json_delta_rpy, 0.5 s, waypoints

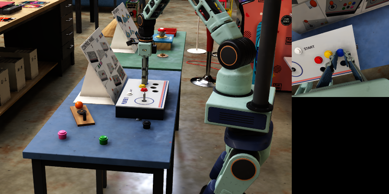R 480 -287 940, 1 1 -100, 22 -98 0, 23. Base. Camera -147 1534 1579, 30 -88 -36, -94 -33 2

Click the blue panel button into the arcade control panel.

{"arm": {"position": {"x": 0.0, "y": 0.0, "z": 3.0}, "rotation": {"roll": 0.0, "pitch": 0.1, "yaw": 0.0}, "grip": 0.25}, "base": {"forward": 0.0, "left": -0.2, "turn_left": 0.0}}
